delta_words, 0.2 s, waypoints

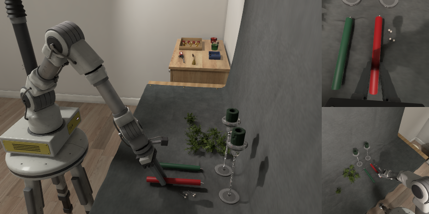R 3 700 684, 44 90 -6, -13 0 -99, 20. Camera 729, 0 50 87, 100 1 0

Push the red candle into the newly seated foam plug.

R right 3 up 34 near 1 tipnear 1 tipright 5 close 20
